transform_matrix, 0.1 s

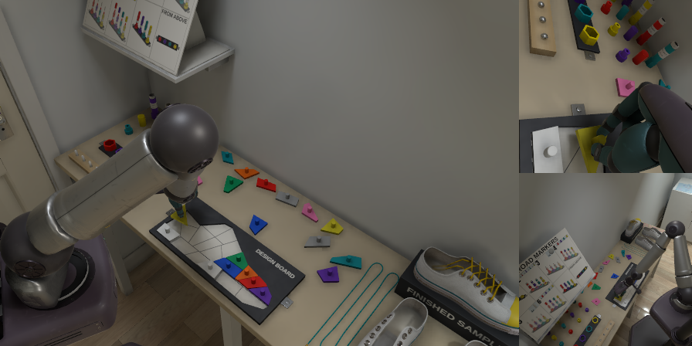R 355 223 62, 0 0 -100, 24 97 0, 1, tips 15 34 124, 16 56 126, 6 44 64, -10 41 57, -21 41 52. Camera 208 -582 955, 31 65 -69, 90 -43 1
matrix: -0.970 0.242 -0.004 0.355 0.242 0.970 0.003 0.223 0.004 0.002 -1.000 0.062; gripper: 0.001; thumb: 0.015 0.034 0.124; index: 0.016 0.056 0.126; middle: 0.006 0.044 0.064; ring: -0.010 0.041 0.057; little: -0.021 0.041 0.052

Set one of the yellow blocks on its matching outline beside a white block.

matrix: -0.940 0.342 0.001 0.341 0.342 0.940 -0.005 0.225 -0.002 -0.004 -1.000 0.047; gripper: 0.000; thumb: 0.016 0.042 0.122; index: 0.017 0.048 0.124; ring: -0.011 0.043 0.057
